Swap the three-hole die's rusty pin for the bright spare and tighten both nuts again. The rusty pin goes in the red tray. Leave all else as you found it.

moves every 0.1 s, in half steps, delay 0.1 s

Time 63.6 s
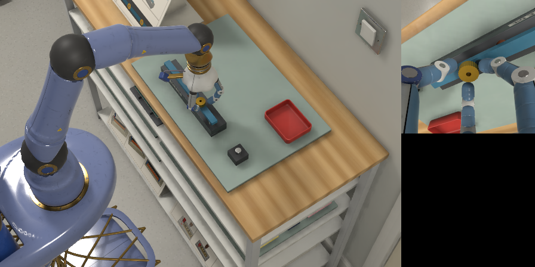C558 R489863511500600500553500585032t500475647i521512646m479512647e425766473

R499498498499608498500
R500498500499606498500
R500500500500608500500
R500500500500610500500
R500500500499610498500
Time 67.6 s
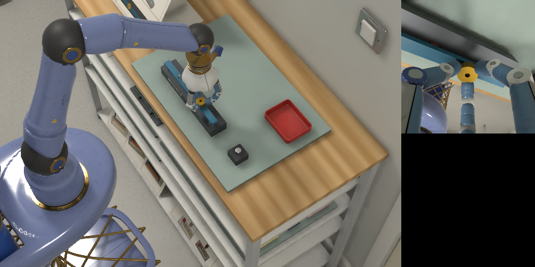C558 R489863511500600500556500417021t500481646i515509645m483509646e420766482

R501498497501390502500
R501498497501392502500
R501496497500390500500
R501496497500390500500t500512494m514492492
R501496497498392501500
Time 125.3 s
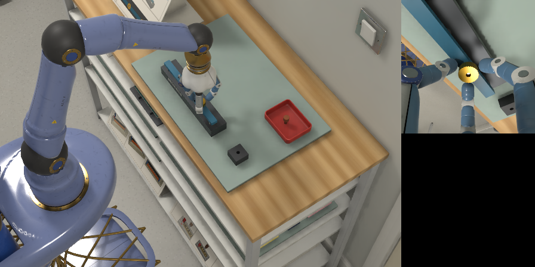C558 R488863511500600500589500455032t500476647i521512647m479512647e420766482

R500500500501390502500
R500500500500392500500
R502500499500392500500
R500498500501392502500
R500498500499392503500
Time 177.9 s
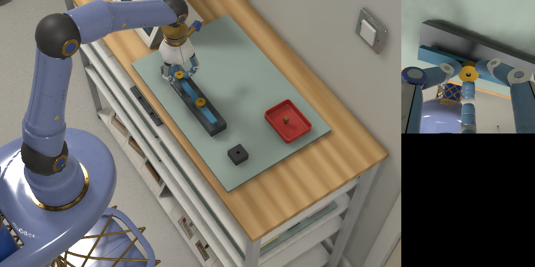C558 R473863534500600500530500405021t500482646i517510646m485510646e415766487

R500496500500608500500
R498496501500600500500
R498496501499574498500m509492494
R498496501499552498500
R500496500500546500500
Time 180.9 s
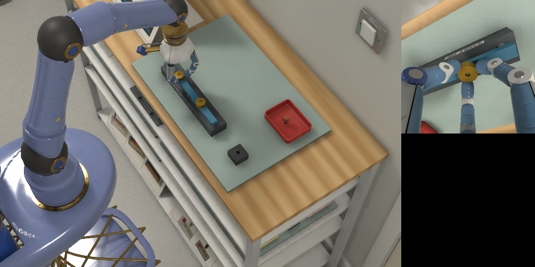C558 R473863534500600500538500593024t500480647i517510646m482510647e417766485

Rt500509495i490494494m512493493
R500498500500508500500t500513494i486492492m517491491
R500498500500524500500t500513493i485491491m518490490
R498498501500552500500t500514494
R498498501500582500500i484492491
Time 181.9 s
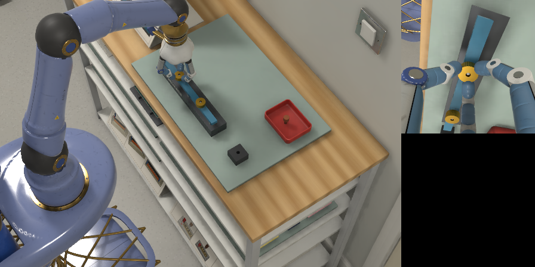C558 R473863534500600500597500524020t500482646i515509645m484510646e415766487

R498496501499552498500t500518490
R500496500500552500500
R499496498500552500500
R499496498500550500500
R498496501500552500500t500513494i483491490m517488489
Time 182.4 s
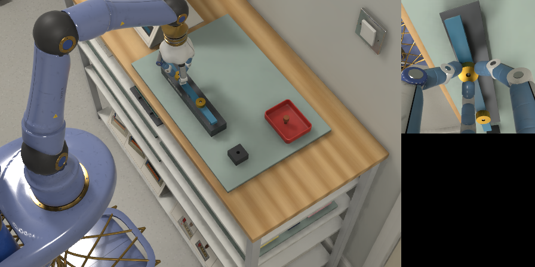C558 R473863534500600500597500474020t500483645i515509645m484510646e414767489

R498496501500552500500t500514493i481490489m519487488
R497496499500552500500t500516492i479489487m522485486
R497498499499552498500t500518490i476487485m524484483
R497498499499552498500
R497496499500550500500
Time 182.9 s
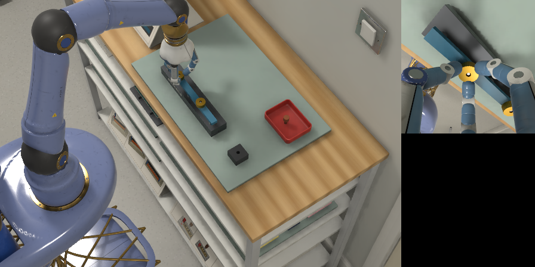C558 R473863534500600500569500428020t500483645i516509645m484510646e413767490

R497496499500550500500
R498496501500552500500
R498496501500552500500
R497498499500552500500i475489484m522482484
R497498499500552500500
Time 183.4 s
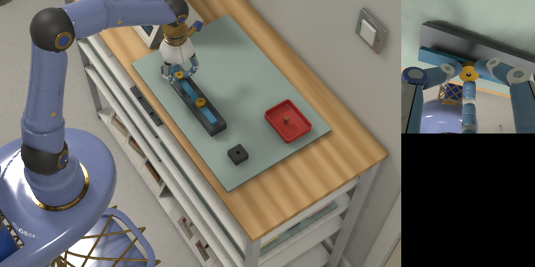C558 R473863534500600500533500405020t500483645i517508646m485511646e412767492

R498496501500552500500
R498496501500552500500i473491484m520481484
R498496501500544500500
R500500500500486500500
Ri472493484m519479484
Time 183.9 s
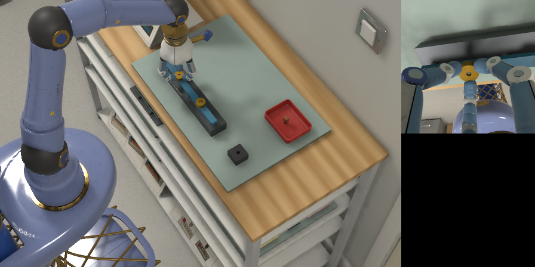C558 R473863534500600500487500401020t500482646i518507646m486511646e411767493

hold
R498498501
hold
R498498501500502500500t500512494i482493491m514488491
R498498501500504500500t500503499i495498498m503497498
Rt500499500i501500500m499500500
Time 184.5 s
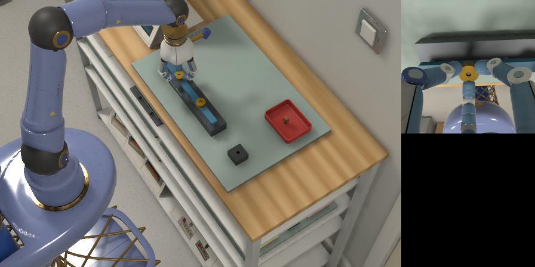C558 R473863534500600500500500400020t500482646i517508646m485510646e411767493

R498498501500500500500t500499500i501501500m499500500
R500494500500490500500t500498500i501501500m498500500
R499482498500468500500t500498500i501501500m498500500
R499466496500444500500t500493500i504503500m493503500
R492446490501420502500t500493500i504504500
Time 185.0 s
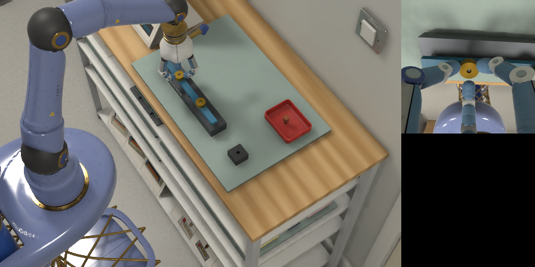C558 R473860534500600500515500401026t500479646i520510646m482511646e411767491

R483434479499404503500t500496500i502502500m496501500
R469434465498400501500t500493500i505504500m494503500
R461440455500398500500t500489500i510506500m490505500
R461452453501400502500t500484500i514508500m486508500
R465464460499404503500t500485500i514508500m487508500
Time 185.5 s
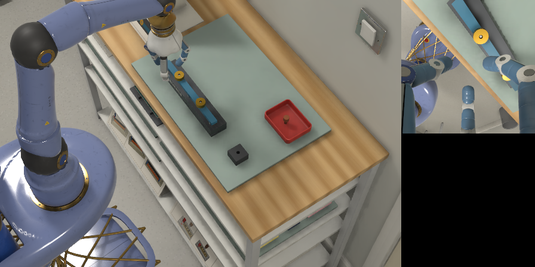C558 R466844526501600501587500450049t500467646i528516646m472516646e405762477

R474474471498418501500m491505500
R484484480498440501500i505503500
R493494492499470503500
R497498497499490503500
R500500500
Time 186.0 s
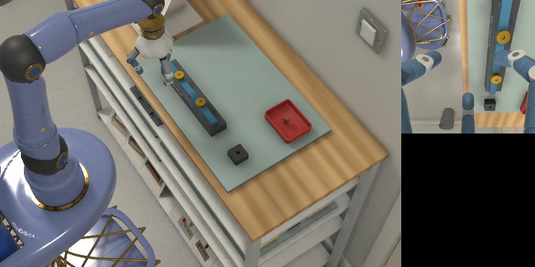C558 R461839520500600500600500503074t500454646i539522646m461522646e401760467

hold
hold
hold
hold
hold
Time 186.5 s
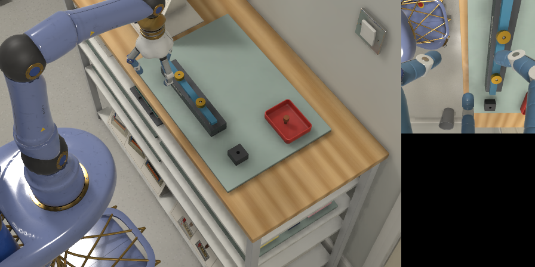C558 R461839520500600500600500503074t500454646i539522646m461523646e401760467

hold
hold
hold
hold
hold
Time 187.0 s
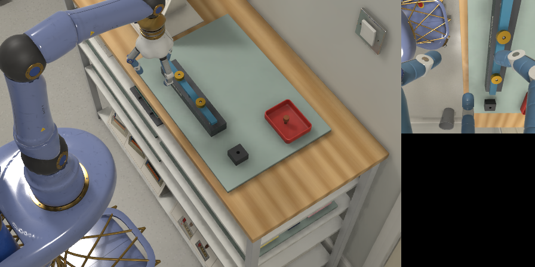C558 R461839520500600500600500503074t500454646i539522646m461523646e401760467

done
